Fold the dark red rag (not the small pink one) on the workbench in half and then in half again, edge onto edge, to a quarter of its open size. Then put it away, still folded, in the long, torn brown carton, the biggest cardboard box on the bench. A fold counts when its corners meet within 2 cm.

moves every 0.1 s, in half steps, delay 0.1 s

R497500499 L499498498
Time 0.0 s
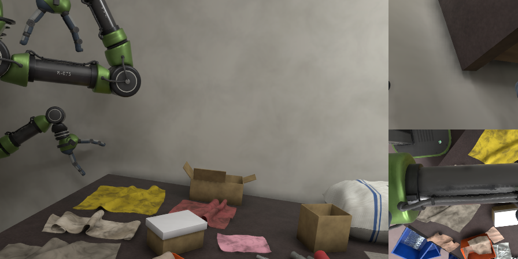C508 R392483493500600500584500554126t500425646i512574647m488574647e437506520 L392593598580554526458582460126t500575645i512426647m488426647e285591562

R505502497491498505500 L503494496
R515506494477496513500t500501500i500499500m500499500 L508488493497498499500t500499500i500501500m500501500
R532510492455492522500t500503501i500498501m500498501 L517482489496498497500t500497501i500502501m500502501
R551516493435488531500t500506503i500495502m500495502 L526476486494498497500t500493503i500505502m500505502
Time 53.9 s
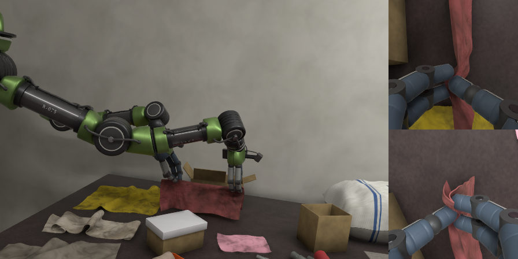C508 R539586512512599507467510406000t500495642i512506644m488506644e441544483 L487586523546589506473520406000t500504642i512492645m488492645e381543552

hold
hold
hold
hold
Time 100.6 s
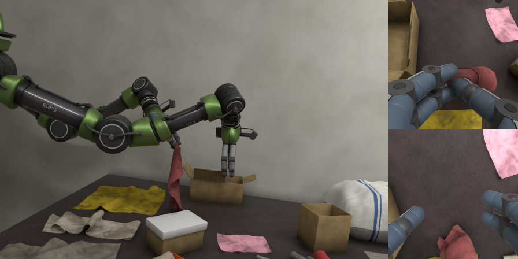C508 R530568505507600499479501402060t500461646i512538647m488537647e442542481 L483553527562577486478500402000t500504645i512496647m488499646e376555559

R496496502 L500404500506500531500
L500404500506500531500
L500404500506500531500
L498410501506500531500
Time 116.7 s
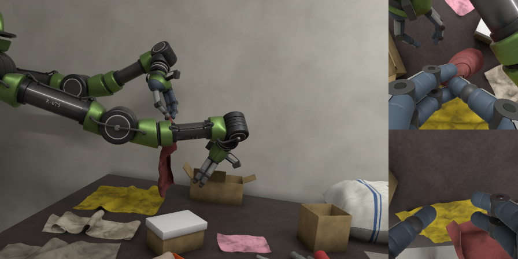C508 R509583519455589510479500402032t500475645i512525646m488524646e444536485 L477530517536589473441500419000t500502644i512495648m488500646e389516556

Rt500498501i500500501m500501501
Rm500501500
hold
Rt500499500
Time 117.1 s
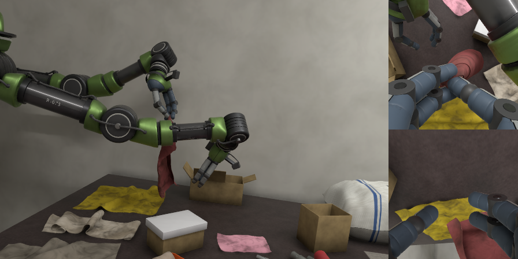C508 R508583519454588510479500402032t500475645i512524647m488524647e444535485 L477531517536589473440500420000t500502644i512495648m488500646e389516556

hold
R494498501
hold
hold
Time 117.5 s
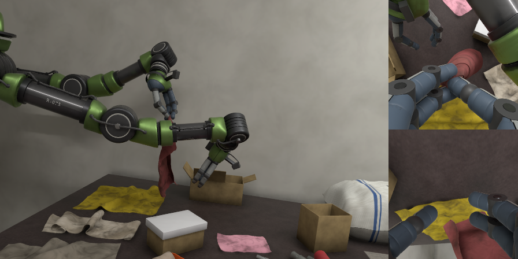C508 R508583519454588510479500402032t500475645i512524647m488524646e444535485 L477531517536589473441500420000t500502644i512495648m488500646e389516556

hold
hold
hold
hold
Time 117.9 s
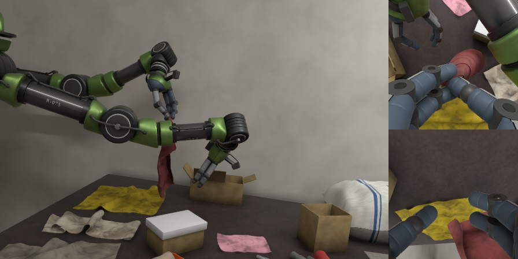C508 R508583519454588510479500402032t500475645i512524647m488524646e444536485 L477531517536589473441500420000t500502644i512495648m488500646e389516556

hold
hold
hold
hold
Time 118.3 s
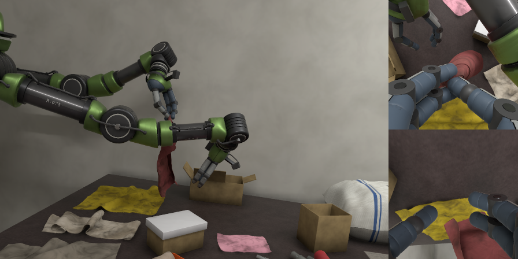C508 R508583519454588510479500402032t500475645i512524647m488524646e444536485 L477531517536589473441500420000t500501644i512495648m488500646e389516556

hold
hold
hold
hold
hold
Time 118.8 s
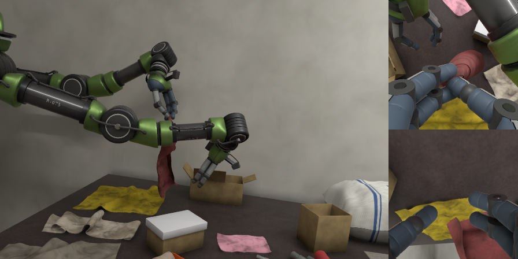C508 R508583519454588510479500402032t500475645i512524647m488524646e444536485 L477531517536589473441500420000t500501644i512495648m488500646e389516556

hold
hold
hold
hold
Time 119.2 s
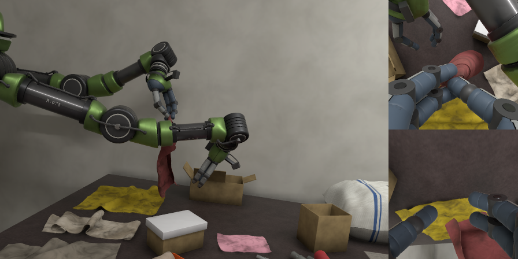C508 R508583519454588510479500402032t500475645i512524647m488524646e444536485 L477531517536589473441500420000t500501644i512495648m488500646e389516556

hold
hold
hold
hold
hold
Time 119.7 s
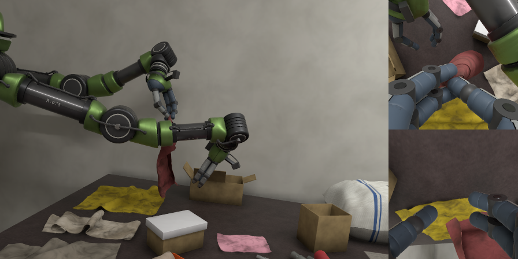C508 R508583519454588510479500402032t500475645i512524647m488524646e444536485 L477531517536589473441500420000t500501644i512495648m488500646e389516556

hold
hold
hold
hold
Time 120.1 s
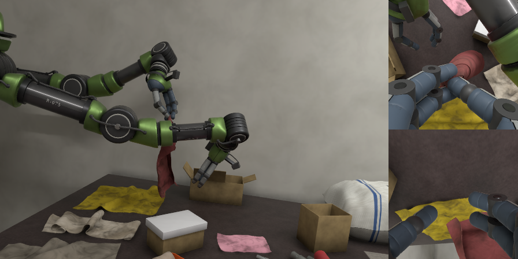C508 R508583519454588510479500402032t500475645i512524647m488524646e444536485 L477531517536589473441500420000t500501644i512495648m488500646e389516556

hold
hold
hold
hold
hold
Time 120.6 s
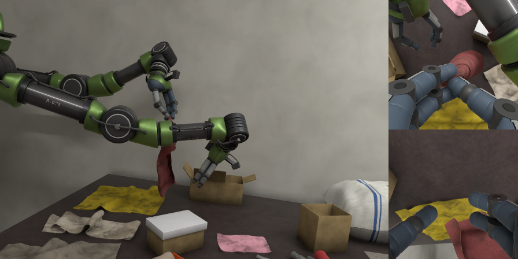C508 R508583519454588510479500402032t500475645i512524647m488524646e444536485 L477531517536589473441500420000t500501644i512495648m488500646e389516556

hold
hold
hold
hold
hold
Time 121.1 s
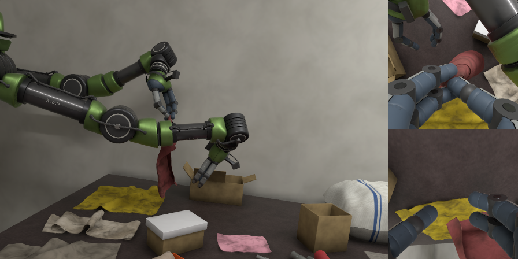C508 R508583519454588510479500402032t500475645i512524647m488524646e444536485 L477531517536589473441500420000t500501644i512495648m488500646e389516556

hold
hold
hold
hold
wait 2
